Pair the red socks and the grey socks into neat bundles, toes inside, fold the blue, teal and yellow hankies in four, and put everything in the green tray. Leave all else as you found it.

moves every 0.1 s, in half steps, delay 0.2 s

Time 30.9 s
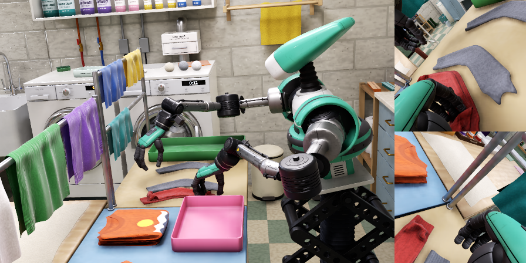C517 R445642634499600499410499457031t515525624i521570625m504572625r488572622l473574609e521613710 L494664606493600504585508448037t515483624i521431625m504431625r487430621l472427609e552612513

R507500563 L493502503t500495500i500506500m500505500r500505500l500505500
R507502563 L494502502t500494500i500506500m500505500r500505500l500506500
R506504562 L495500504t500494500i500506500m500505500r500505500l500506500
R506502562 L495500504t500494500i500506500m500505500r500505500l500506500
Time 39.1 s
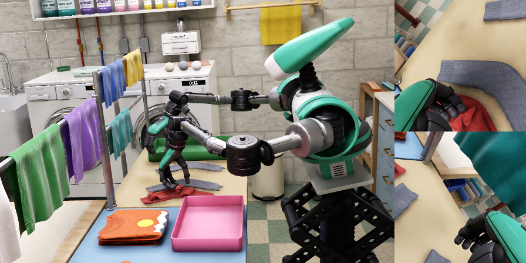C517 R448645675500600500410500457033t515523624i521571625m504571625r488572622l473574609e536615736 L470655618533594486587465464034t515478624i521429625m504429625r488428622l473427609e521607544

L513474494506504513500
L512478496504504512500
L507488497503502507500
Le503492495
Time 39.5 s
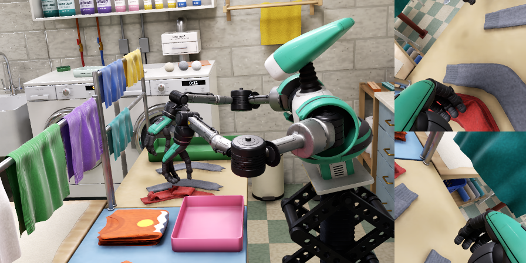C517 R448644675500600500410500457033t515523624i521571625m504571625r488572622l473574609e536615736 L472650617523597489588475461034t515478624i521429625m504429625r488428622l473427609e524606538

hold
hold
L500498500
hold
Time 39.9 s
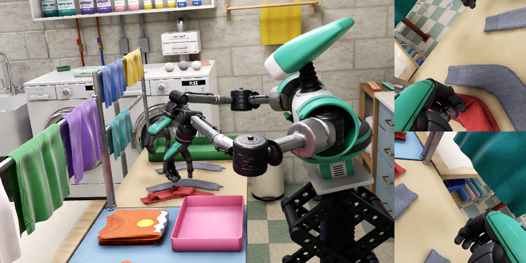C517 R448645675500600500410500457033t515523624i521571625m504571625r488572622l473574609e536615736 L472650617522597490589476460034t515478624i521429625m504429625r488428622l473427609e524605537

L504498499501500502500t500501500i500498500m500499500r500498500l500498500
L515500493503502503500
L524502488502504506500
L532502485503504507500
L537504483503504507500
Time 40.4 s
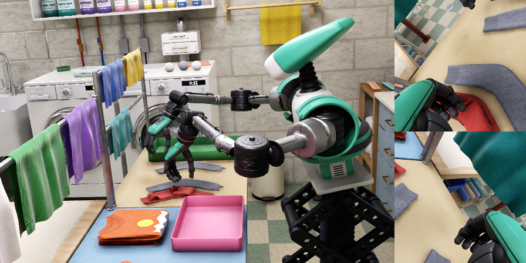C517 R448645675500600500410500457033t515523624i521571625m504571625r488572622l473574609e536615736 L475650615519598491589479458036t515478624i521427625m504428625r488426622l473425609e526606535

L539506479505504509500
L539508479505506509500
L541512477506506511500
L541514477506504511500
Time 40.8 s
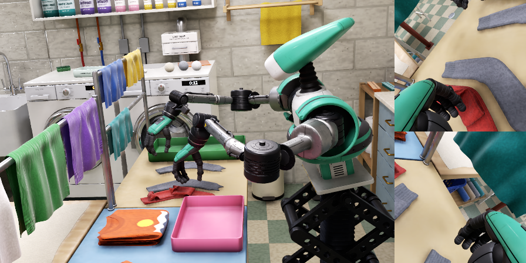C517 R448645675500600500410500457033t515523624i521571625m504571625r488572622l473574609e536615736 L482651612513599493588486455036t515478624i521427625m504428625r488426622l473425609e533607527

L541514475506504511500
L540518473506506511500
L537520473506506511500
L532524477506504508500
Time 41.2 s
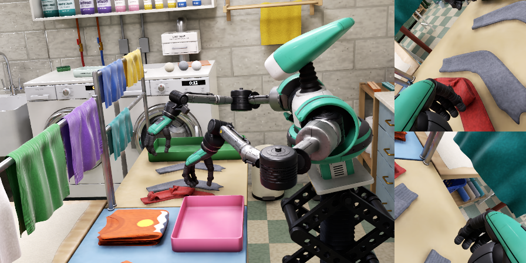C517 R448645675500600500410500457033t515523624i521571625m504571625r488572622l473574609e536615736 L490654607504600497587495452036t515478624i521427625m504428625r488426622l473425609e543609518

L524524486506502508500
L517526492506502508500
L509526495503500507500
L505522496
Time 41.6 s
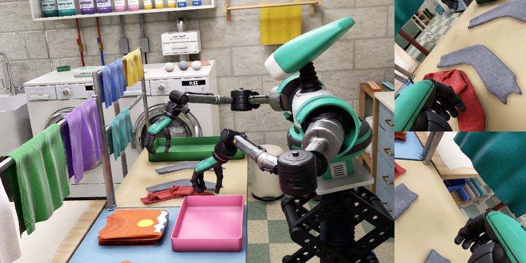C517 R448644675500600500410500457033t515523624i521571625m504571625r488572622l473574609e536615736 L495659604498600502586503450036t515478624i521427625m504428625r488426622l473425609e552611512

L504512499501500502500
hold
L500500500
hold
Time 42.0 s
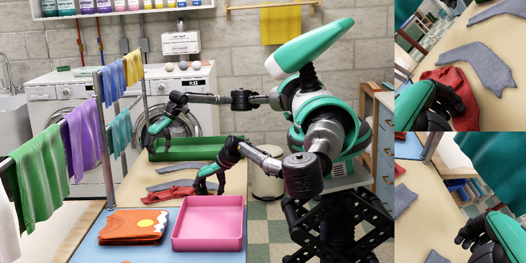C517 R448645675500600500410500457033t515523624i521571625m504571625r488572622l473574609e536615736 L496662604495600503586505450036t515478624i521427625m504428625r488426622l473425609e554611512

L498500501
L495500504499500498500
L491500505497500497500
L489500506496500495500
L491504505
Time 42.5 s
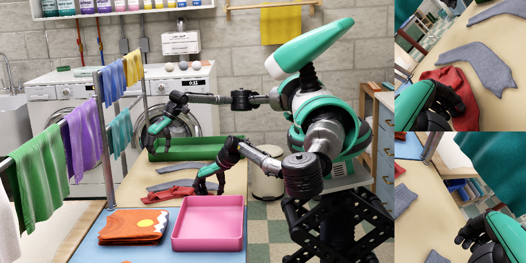C517 R448644675500600500410500457033t515523624i521571625m504571625r488572622l473574609e536615736 L495662604496600502586504450036t515478624i521427625m504428625r488426622l473425609e552612512

L495506504
L498508501
L500508500
L500506500e498494501
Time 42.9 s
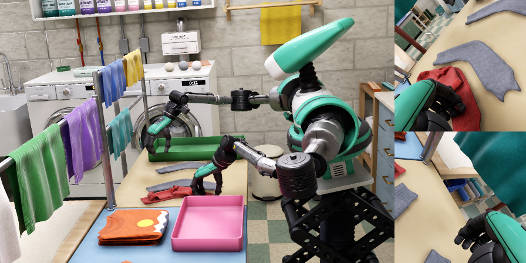C517 R448644675500600500410500457033t515523624i521571625m504571625r488572622l473574609e536615736 L494664605498600501586502450036t515478624i521427625m504428625r488426622l473425609e550612514

L500504500
Lm500499501
Li499500501
Lt500501501m501499501
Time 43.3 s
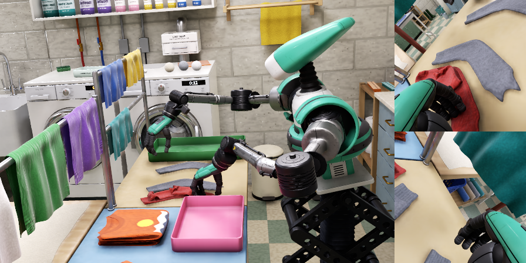C517 R448644675500600500410500457033t515523624i521571625m504571625r488572622l473574609e536615736 L494664605498600501586502450036t515479624i521427625m504428625r488426622l473425609e550612514

L500502500t500496500i500503500m500504500r500506500l500505500
L496504501i500506500m500505500
L494504502t500495500m500505500r500506500l500505500
L494502502t500496500i500505500m500505500r500506500l500505500
L496504501t500497500i500506500m500504500r500506500l500505500
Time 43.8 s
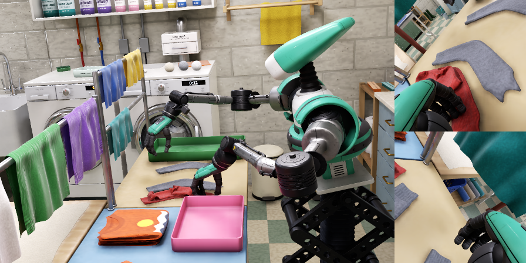C517 R448644675500600500410500457033t515523624i521571625m504571625r488572622l473574609e536615736 L493664605498600501586503450029t515476624i521431626m504432625r488432622l473430609e549612514

L495504504t500496500i500506500m500505500r500506499l500504500
L497504503t500496500i500506500m500504500r500506499l500504500
L497504503t500496500i500506500m500504500r500505500l500504500
L496504501t500496500i500506500m500505500r500504500l500504500
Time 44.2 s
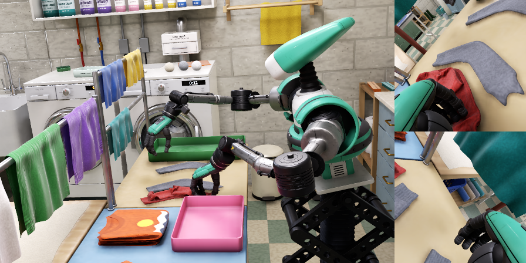C517 R448644675500600500410500457033t515523624i521571625m504571625r488572622l473574609e536615736 L492664606497600501586503450019t515471624i521438626m504438625r488439622l473435609e548612515

L496504501t500496500i500507499r500505500l500504500
L497504503t500496500i500507499m500505500r500505500l500504500
R500500500 L497504503t500496500i500506500m500505500r500505500l500505500
L497502503t500495500i500505500m500504500r500505500l500505500
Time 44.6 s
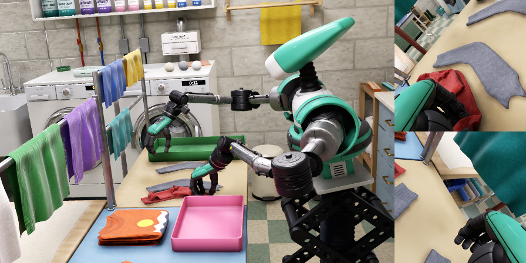C517 R448644675500600500410500457033t515523624i521571625m504571625r488572622l473574609e536615736 L491664606498600501586503450008t515466624i521445625m504443625r488445622l472441609e547612515

Lt500495500i500505499m500505500r500505500l500505500
L498504501t500494500i500505499m500505500l500505500
Lt500493499m500505500l500505500
Lt500491499
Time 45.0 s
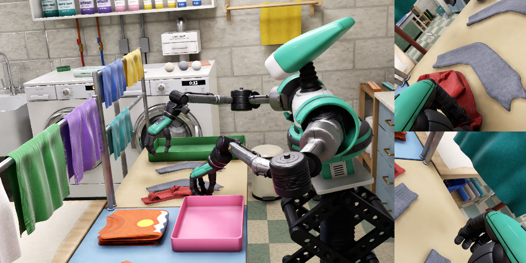C517 R448645675500600500410500457033t515523624i521571625m504571625r488572622l473574609e536615736 L490664607498600501586502450000t515464625i521449626m504449625r488452622l472447609e546612516

Lt501488497i499506498m500502499
Lt502480493i498510496m501504498
Lt503472489i498515494m501506497
hold
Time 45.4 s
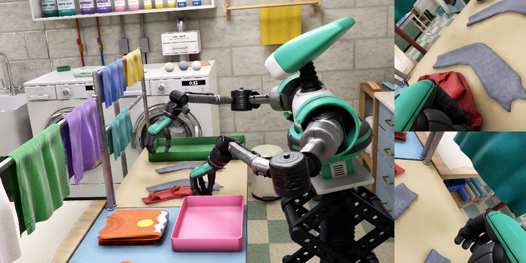C517 R448645675500600500410500457033t515523624i521571625m504571625r488572622l473574609e536615736 L490664607498600501586502450000t515463626i521450626m504452626r488453622l472451609e546612516

hold
L500496500500500497500t504473489
L499486498
L496478501499498498500
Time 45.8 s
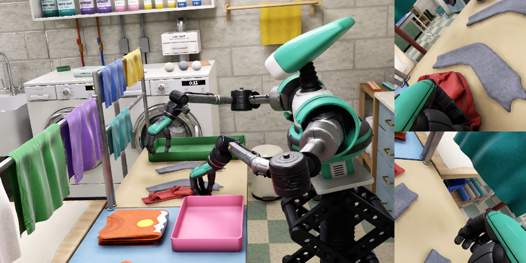C517 R448645675500600500410500457033t515523624i521571625m504571625r488572622l473574609e536615736 L490664607498600501586502450000t513462626i518449625m504452626r488453622l472451609e546612516

L494474502497498497500
L492470506496498495500
L489470506496496495500
L485470507497494493500
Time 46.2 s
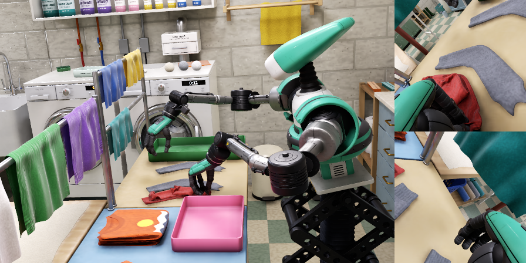C517 R448645675500600500410500457033t515523624i521571625m504571625r488572622l473574609e536615736 L489660607501600500587499451000t513462626i517449625m504452626r488453622l472451609e544611517

L481472508495494491500
L479474512495494491500
L477478513494494489500
L474482513494494489500
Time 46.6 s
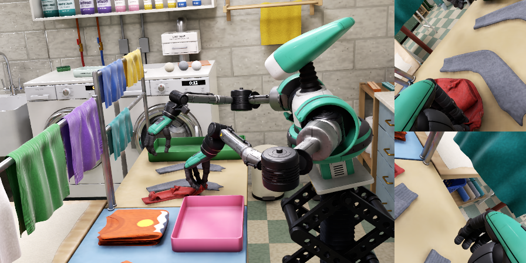C517 R448645675500600500410500457033t515523624i521571625m504571625r488572622l473574609e536615736 L486654609506600497589493454000t513462626i517449625m504452626r488453622l472451609e538609521

L476484512495494491500
L478490510497496493500m500507496
L482492509496496495500
L489496506497498497500
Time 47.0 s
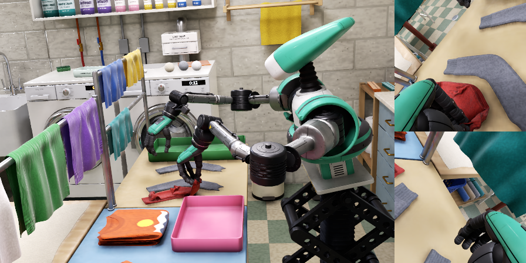C517 R448645675500600500410500457033t515523624i521571625m504571625r488572622l473574609e536615736 L481650611514599494590485459000t513462626i517449625m504452626r488453622l472451609e532607527

hold
Lm502506497
hold
hold
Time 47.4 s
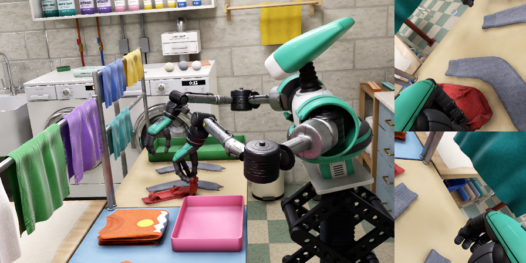C517 R448645675500600500410500457033t515523624i521571625m504571625r488572622l473574609e536615736 L479650612516598493590483460000t513462626i517449625m503452625r488453622l472451609e531607529

hold
L500498500
hold
hold
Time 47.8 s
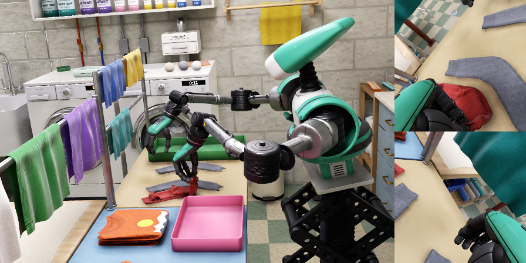C517 R448645675500600500410500457033t515523624i521571625m504571625r488572622l473574609e536615736 L479650612516599493590483460000t513462626i517449625m504451626r488453622l472451609e531607529

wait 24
L496500501497498497500
L490502503498496494500
L484504505497496493500e485492517
L483506504495494491500
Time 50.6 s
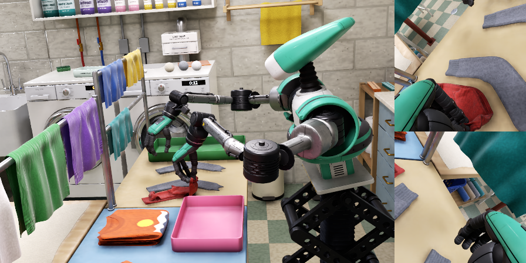C517 R448645675500600500410500457033t515523624i521571625m504571625r488572622l473574609e536615736 L478650612518598492590481461000t513462626i517449625m504451626r488453622l472451609e530607530

L481506505495494491500
L479508506498492491500
L479512509498492491500
L479516509497494493500
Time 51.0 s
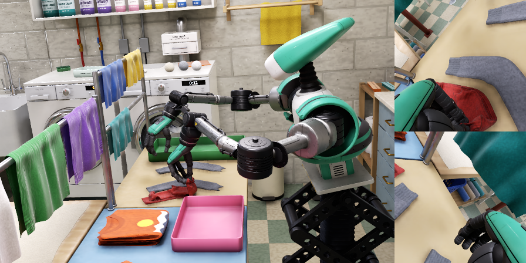C517 R448645675500600500410500457033t515523624i521571625m504571625r488572622l473574609e536615736 L474651613524597491590474465000t513462626i517449625m504451626r488453622l472451609e526606535

L481520508497494493500
L484520505497494493500
L488520504497494493500
L493520503497494493500
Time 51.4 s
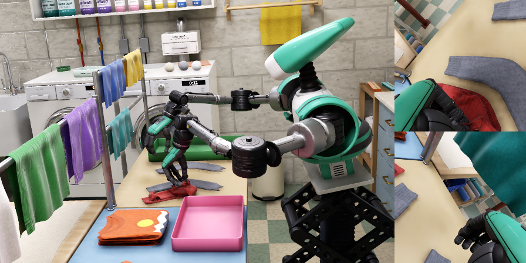C517 R448645675500600500410500457033t515523624i521571625m504571625r488572622l473574609e536615736 L471655615531595490590468470000t513462625i517449625m504451626r488453622l472451609e523607540

L495520504498496494500
L494516502499496496500
hold
L500502500
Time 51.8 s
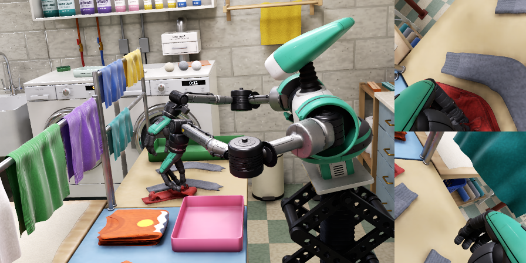C517 R448645675500600500410500457033t515523624i521571625m504571625r488572622l473574609e536615736 L469659615536593490589463474000t513462625i517449625m504451626r488453622l472451609e521609543

hold
hold
hold
Lt504476491i502513495m500504497r499498500l500498500
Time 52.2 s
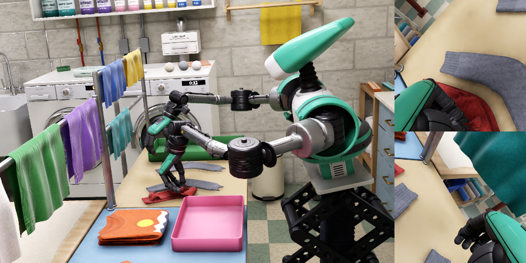C517 R448645675500600500410500457033t515523624i521571625m504571625r488572622l473574609e536615736 L469659615536593490589463474000t513462625i517449625m504451626r488453622l472451609e521609543

L500498500t503492496i503502499m500493500r499491501l498492501
Lt502511499i503481502m500484500r499481501l499477501
Lt501520499i502477499m500480500r499472501l500475500
Lt501522500i501478498m500485499r501481499
Lt500512500i501490499m500488500l502492499
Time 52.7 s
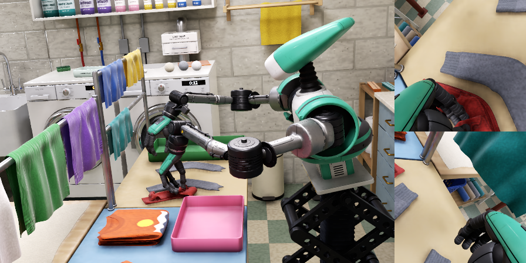C517 R448645675500600500410500457033t515523624i521571625m504571625r488572622l473574609e536615736 L469659615536593490589463474020t515470624i520434627m504436626r486433623l471430610e521609543

Li500497500
hold
hold
Lt500499500
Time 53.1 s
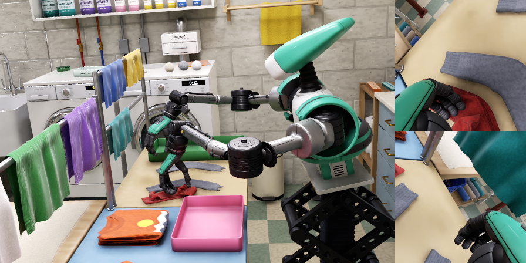C517 R448645675500600500410500457033t515523624i521571625m504571625r488572622l473574609e536615736 L469659615536593490589463474042t515482624i521425625m504425625r488424622l473423609e521609543

hold
L500498500
L500496500
L500494500
L500494500
L502492499
L502488499
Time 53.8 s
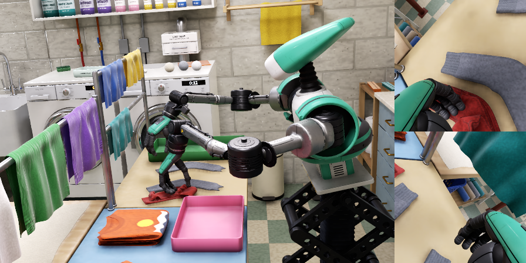C517 R448645675500600500410500457033t515523624i521571625m504571625r488572622l473574609e536615736 L469658615536593490589463474042t515482624i521425625m504425625r488424622l473423609e521609543

L502484499
L502482499
L502482499
L499478498500498500500
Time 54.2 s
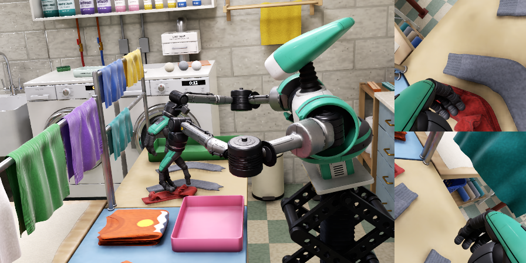C517 R448645675500600500410500457033t515523624i521571625m504571625r488572622l473574609e536615736 L469655615536593490589463474042t515482624i521425625m504425625r488424622l473423609e521608543

L497472500501496504500
L496470498502494506500
L495472497502494506500e504482492
L495478497502494506500
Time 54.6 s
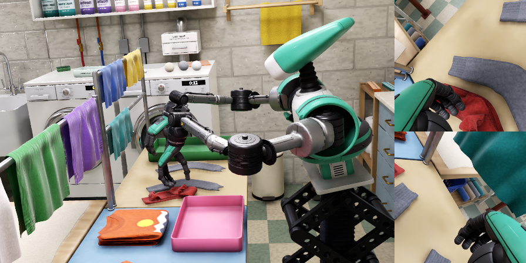C517 R448645675500600500410500457033t515523624i521571625m504571625r488572622l473574609e536615736 L468650615533594492591466477042t515482624i521425625m504425625r488424622l473423609e521606542

hold
L500496500
hold
hold
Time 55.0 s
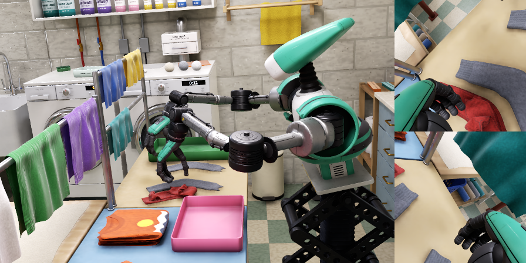C517 R448645675500600500410500457033t515523624i521571625m504571625r488572622l473574609e536615736 L468648615531595493592468478042t515482624i521425625m504425625r488424622l473423609e522604541

L494498499500496503500
L489496499499490506500
L480498498500484510500
L473502496500478510500
L467504493499474511500
L462506494500470513500
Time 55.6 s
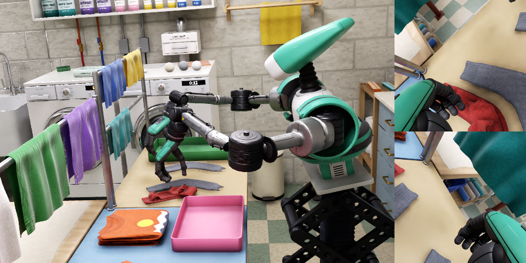C517 R448645675500600500410500457033t515523624i521571625m504571625r488572622l473574609e536615736 L465647614527596496595472486042t515482624i521425625m504425625r488424622l473423609e521604542

L459506494500468513500
L459508494500468513500
L459508494499470511500
L463510496499472511500
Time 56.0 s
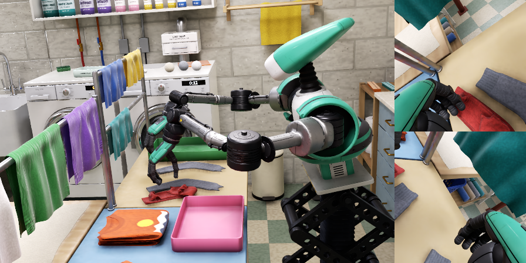C517 R448645675500600500410500457033t515523624i521571625m504571625r488572622l473574609e536615736 L456649613520598501598480507042t515482624i521425625m504425626r488424621l473423609e520604545

L471510495500474510500
L476512496499478508500
L482512497498482507500
L485514497498484507500
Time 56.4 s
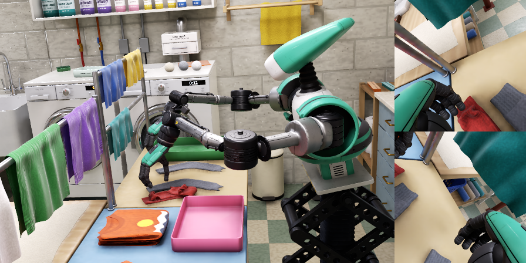C517 R448645675500600500410500457033t515523624i521571625m504571625r488572622l473574609e536615736 L449651612512599504596487526042t515482624i521425625m504425626r488424622l473423609e518605549

L486518498498486507500
L486520498498488507500e496502511
L489522499498490507500e496502511
L492520499498490504500
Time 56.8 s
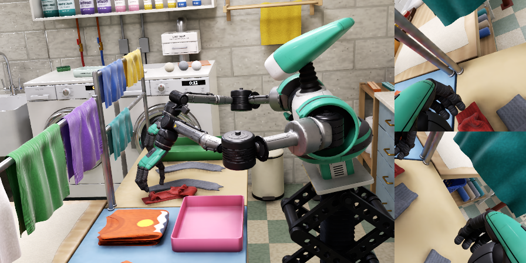C517 R448645675500600500410500457033t515523624i521571625m504571625r488572622l473574609e536615736 L445654612508600503593492537042t515482624i521425625m504425626r488424622l473423609e517606551

L496514498
hold
hold
hold
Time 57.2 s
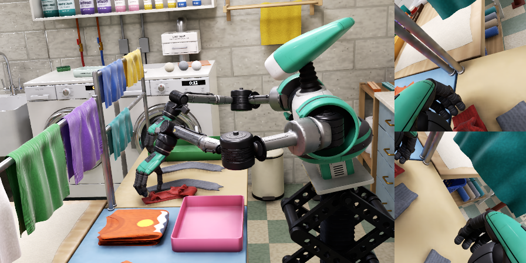C517 R448645675500600500410500457033t515523624i521571625m504571625r488572622l473574609e536615736 L443658611505600502591494542042t515482624i521425625m504425626r488424622l473423609e517607553

hold
L501502502
L501508502
L501512502
L501512502
L500512503
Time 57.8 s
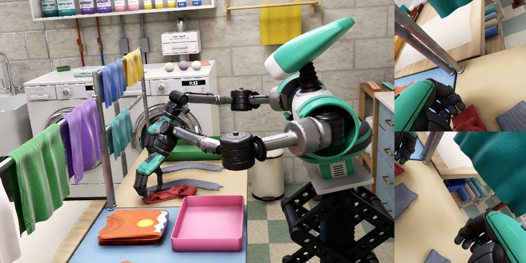C517 R448645675500600500410500457033t515523624i521571625m504571625r488572622l473574609e536615736 L444659611505600502591494542042t515482624i521425625m504425626r488424622l473423609e517608553

L500514503
L501514502
L500512500
L500510500
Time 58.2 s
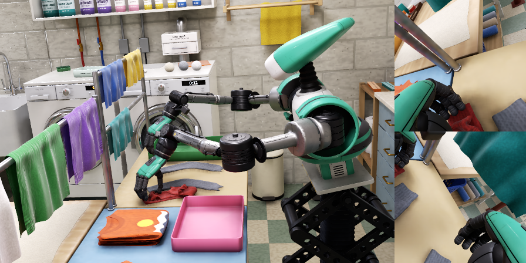C517 R448645675500600500410500457033t515523624i521571625m504571625r488572622l473574609e536615736 L444662612505600502591494542042t515482624i521425625m504425626r488424622l473423609e517609553

L500510500
hold
hold
hold
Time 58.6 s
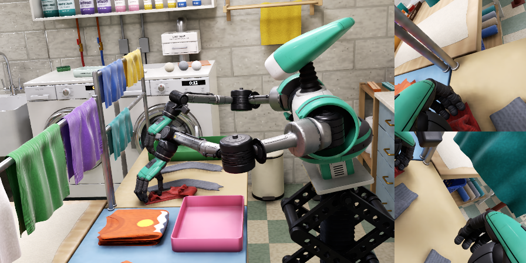C517 R448644675500600500410500457033t515523624i521571625m504571625r488572622l473574609e536615736 L443663612505600502591495542042t515482624i521425625m504425625r488424621l473423609e517610553

L506506501t500497500i500502500m500502500r500503500l500502500
L507506502t500495500i500504500m500505500r500505500l500504500
L508506504t500495500r500505500l500504500
L508506504t500496500i500504500m500504500r500505500l500505500
L507506502t500496500i500504500m500504500r500505500l500505500
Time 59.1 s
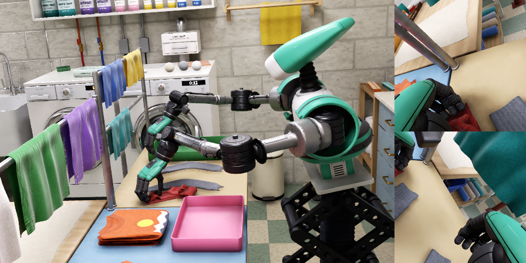C517 R448645675500600500410500457033t515523624i521571625m504571625r488572622l473574609e536615736 L444664612504600502591495542036t515478624i521427625m504428625r488428621l473425609e517610553

L507506502t500496500i500504500m500504500r500505500l500505500
L507506502t500496500i500504500m500504500r500505500l500505500
L507504502t500495500i500504501m500504501r500505500l500505500
L507504502t500495500m500504501r500505500l500505500
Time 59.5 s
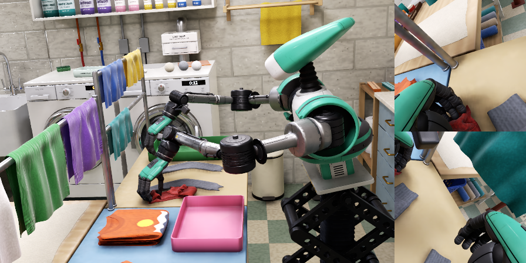C517 R448645675500600500410500457033t515523624i521571625m504571625r488572622l473574609e536615736 L445664613504600502591495542027t515474624i521432625m504433625r488434622l473432609e517610553

L507506502t500495500i500505500m500505500r500505500l500505500
L507506502t500495500i500507500m500506500r500505500l500505500
L507506502t500495500m500506500r500505500l500505500
L507506502t500495500i501506500m500505500r500505500l500506500
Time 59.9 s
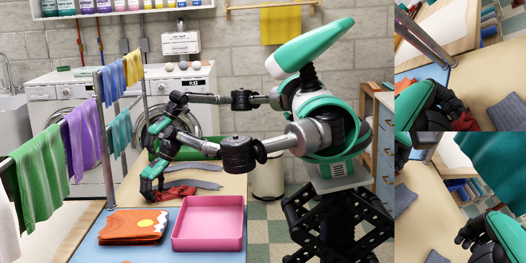C517 R448645675500600500410500457033t515523624i521571625m504571625r488572622l473574609e536615736 L446664613504600502591495542016t515468625i520437626m504439625r488440622l472438609e517610553

L507506502t500494500i501506500m500506500r500505500l500506500
L506506501t500494500i500506500m500506500r500505500l500506500
L506506501t500493499i500507499m500506499r500505500l500506500
Lt500491499i500508499m500507499r500505500
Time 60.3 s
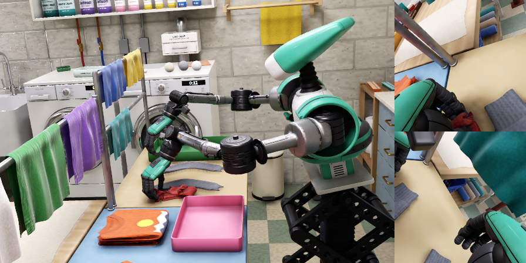C517 R448644675500600500410500457033t515523624i521571625m504571625r488572622l473574609e536615736 L447663614504600502591495542004t515464625i521444626m504445626r488447622l472445609e517610553

Lt500495499i500506499m500505499r500504500l501503500
Lt501486496i499508498m501504498
Lt502477492i498513495m501507496
Lt502471489i498515494m501509496
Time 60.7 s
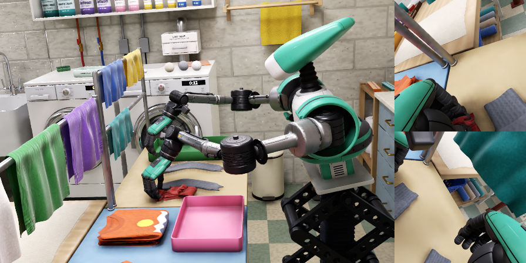C517 R448645675500600500410500457033t515523624i521571625m504571625r488572622l473574609e536615736 L447663614505600502591495542002t515464626i522446627m504448627r488452622l472451610e517610553

hold
L502504499
L503498500498500501500m500509495
L503488500498502504500
L506476501498504504500i498516494
L510466502498504507500e501480492
